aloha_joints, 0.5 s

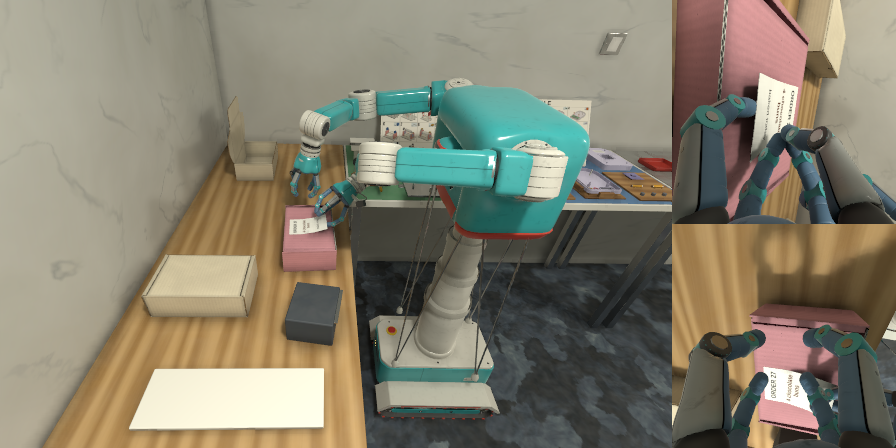R joints 81 24 -65 74 71 -88 -78, 545 -47 144, 18 2 -98, -78 62 -13, 50, tips 0 -32 124, 32 0 123, 0 31 123, -31 0 123. L joints 92 9 -101 92 44 -104 -3, 488 35 113, 76 39 -52, 4 76 64, 0, tips 0 5 123, 41 0 123, 0 -5 123, -9 0 124. Torso joints 449. Base. Camera 454 892 692, -1 -81 -59, -100 0 3
[1.606, 0.151, -1.769, 1.608, 0.765, -1.809, -0.052, 0.00, 0.000, 0.005, 0.123, 0.041, 0.000, 0.123, 0.000, -0.005, 0.123, -0.009, 0.000, 0.124, 1.410, 0.412, -1.141, 1.292, 1.248, -1.542, -1.358, 0.39, 0.000, -0.032, 0.124, 0.032, 0.000, 0.123, 0.000, 0.031, 0.123, -0.031, 0.000, 0.123, 0.449, 0.000, 0.000, 0.000]

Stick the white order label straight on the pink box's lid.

[1.602, 0.148, -1.770, 1.604, 0.762, -1.808, -0.052, 0.00, 0.000, 0.002, 0.121, 0.041, 0.000, 0.123, 0.000, 0.000, 0.120, -0.004, 0.000, 0.121, 1.481, 0.178, -1.161, 0.933, 1.193, -1.446, -1.454, 0.39, 0.000, -0.031, 0.123, 0.032, 0.000, 0.123, 0.000, 0.032, 0.123, -0.032, 0.000, 0.124, 0.449, 0.000, 0.000, 0.000]
